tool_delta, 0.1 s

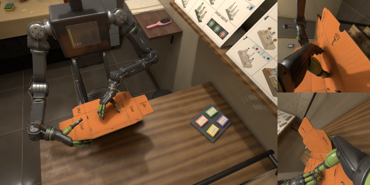R -239 795 352, 82 11 56, 54 13 -83, 96, tips 15 -12 123, 22 105 124, 4 106 125, -12 107 122, -28 104 102. L -146 902 506, 29 74 -61, 87 7 49, 83, tips 6 3 124, 16 -96 125, 4 -95 125, -12 -98 122, -28 -98 106. Base. Camera 1734, 2 81 59, 100 -3 0

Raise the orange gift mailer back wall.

R505465501508498489494t500513503i500500500m500498500r500496500l500498501 L508504511498502501498t509497501i504501501m500499500l500500500 B500500500
